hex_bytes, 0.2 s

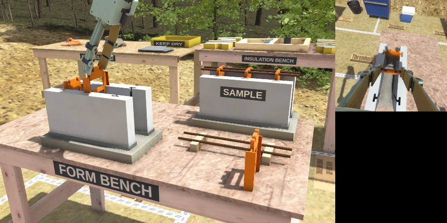R -243 198 1049, -41 89 19, 42 1 91, 74. Base. Camera 1185, -1 33 94, 100 3 0

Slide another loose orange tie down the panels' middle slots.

7918098E3800800800A5D800800800
